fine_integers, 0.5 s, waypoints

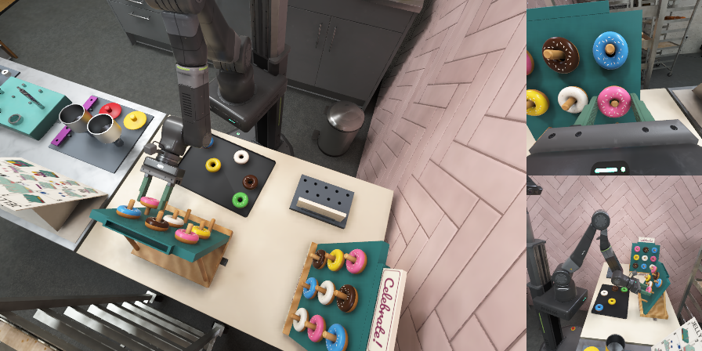R 610 144 185, 91 25 -34, 27 -96 1, 57. Base. Camera 597 552 888, -32 -26 -91, -60 80 -1
60984,14446,18471,-24329,-3362,-17070,5718,0,0,0

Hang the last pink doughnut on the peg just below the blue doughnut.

63136,14973,17556,-24340,-3368,-17064,6918,5,1,-1
